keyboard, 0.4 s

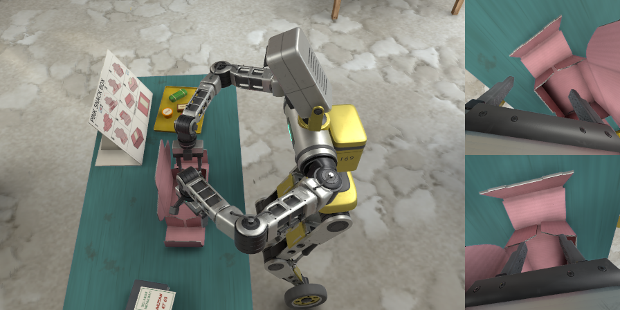R -177 1339 1010, -1 99 -16, 100 1 2, 64. L -148 1299 787, -1 100 3, -67 -3 74, 110. Base. Camera 1422, -1 78 62, 100 1 0

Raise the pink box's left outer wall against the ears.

L> a33 r1 s37 i6 e28 j3
